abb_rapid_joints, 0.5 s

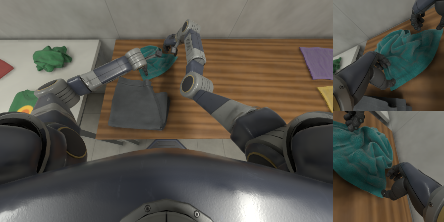R joints -20 63 39 31 -6 -58 -65, 711 -29 846, 17 -10 -98, 58 81 2, 44, tips 15 17 125, 21 76 125, 4 76 125, -13 77 121, -28 79 109. L joints 34 61 -91 87 25 -73 82, 572 128 846, 4 -10 -99, -94 -34 -1, 44, tips 15 -17 124, 21 -76 125, 4 -76 125, -13 -77 122, -28 -79 109. Torso joints 580. Base. Head 0 69. Camera 90 1 1415, 36 0 -93, 0 -100 0
T_ROB_R: MoveAbsJ [-20.3,62.6,39.1,30.6,-6.1,-57.9,-65.2], vmax, fine, tool0;
T_ROB_R: g_MoveTo 44.0;
T_ROB_R: Set_thumb [14.8,17.4,124.7];
T_ROB_R: Set_index [20.9,76.4,125.0];
T_ROB_R: Set_middle [4.1,76.4,125.3];
T_ROB_R: Set_ring [-12.6,76.6,121.5];
T_ROB_R: Set_little [-28.0,78.8,109.0];
T_ROB_L: MoveAbsJ [34.4,60.6,-91.2,87.1,24.8,-73.4,81.7], vmax, fine, tool0;
T_ROB_L: g_MoveTo 44.2;
T_ROB_L: Set_thumb [14.9,-17.2,124.2];
T_ROB_L: Set_index [20.9,-76.3,125.2];
T_ROB_L: Set_middle [4.0,-76.4,125.3];
T_ROB_L: Set_ring [-12.7,-76.7,121.8];
T_ROB_L: Set_little [-28.0,-78.8,109.2];
Set_torso [580.1];
Set_base [0.0,0.0,0.0];
Set_head [-0.1,68.8];

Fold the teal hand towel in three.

T_ROB_R: MoveAbsJ [-20.1,62.2,39.0,29.2,-5.8,-56.2,-65.4], vmax, fine, tool0;
T_ROB_R: g_MoveTo 44.2;
T_ROB_R: Set_thumb [15.4,17.1,123.8];
T_ROB_R: Set_index [20.8,76.6,125.0];
T_ROB_R: Set_middle [4.1,75.6,124.8];
T_ROB_R: Set_ring [-12.6,76.4,121.4];
T_ROB_R: Set_little [-27.9,78.7,109.0];
T_ROB_L: MoveAbsJ [34.2,59.6,-91.7,86.1,23.7,-72.3,81.9], vmax, fine, tool0;
T_ROB_L: Set_thumb [15.1,-18.0,124.7];
T_ROB_L: Set_index [20.9,-75.6,125.8];
T_ROB_L: Set_middle [4.0,-76.0,124.8];
T_ROB_L: Set_ring [-12.7,-76.5,121.8];
T_ROB_L: Set_little [-27.9,-78.7,109.2];
Set_base [-0.1,0.1,0.0];
Set_head [0.0,68.7];
